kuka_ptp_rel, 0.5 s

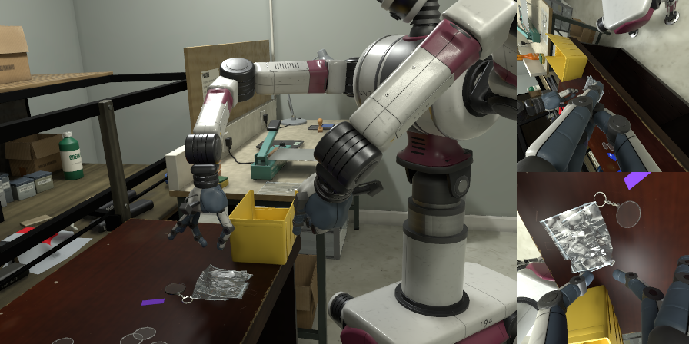R joints 104 29 63 84 98 66 -73, 602 -173 816, 0 0 -100, 59 -81 0, 28, tips 0 -24 145, 23 102 129, 0 22 147, -23 103 129. L joints 137 28 17 93 9 -54 -118, 541 169 951, -17 -65 -74, 20 72 -67, 0, tips 0 -25 136, 23 -9 156, 0 -33 156, -23 -9 156. Torso joints 180. Camera 989 828 1292, -45 -85 -28, -88 48 -6

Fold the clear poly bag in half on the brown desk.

R: PTP_REL {A1 -3.80, A2 -2.05, A3 -0.47, A4 -6.08, A5 -0.07, A6 -2.06, A7 -1.60}
R: GRIP(59.1)
R: SET_thumb({thumb_x 0.0, thumb_y -7.6, thumb_z 0.0})
R: SET_middle({middle_x 0.0, middle_y 6.7, middle_z 0.0})
